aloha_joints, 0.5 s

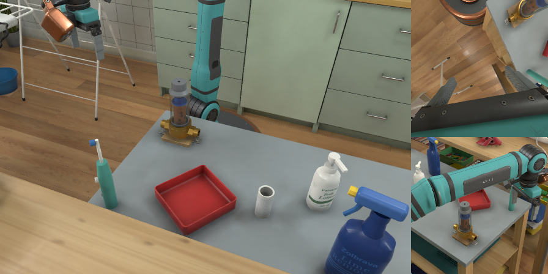R joints 3 -10 96 0 94 -3, 550 -27 287, 0 0 -100, 0 100 0, 110. Camera 1043 818 713, -61 -49 -63, -64 77 2
[0.056, -0.170, 1.670, 0.000, 1.640, -0.056, 1.00]

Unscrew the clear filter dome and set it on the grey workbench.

[-0.009, -0.200, 1.692, 0.000, 1.649, 0.046, 1.00]
